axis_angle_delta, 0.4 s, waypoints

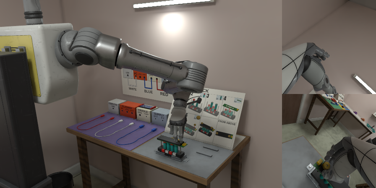R 470 -390 108, 0 0 -100, -98 -19 0, 28, tips 15 29 134, 26 72 136, 6 73 135, -10 44 71. L 514 351 608, 81 -56 17, -47 -80 -36, 104, tips 9 10 133, 25 -112 135, 7 -113 135, -11 -113 131. Base. Camera -581 -920 662, 79 56 -27, 56 -82 -6

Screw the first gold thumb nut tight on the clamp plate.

right position: 0.0 0.0 -0.1; rotation: -0.94 0.29 0.16 0.3; gripper: 2.0; thumb: 0.1 0.4 0.0; index: 0.0 -0.6 -0.1; middle: 0.1 -0.4 0.0; ring: 0.0 0.0 -0.1
left position: 0.0 0.0 0.0
base: 0.0 0.1 0.0
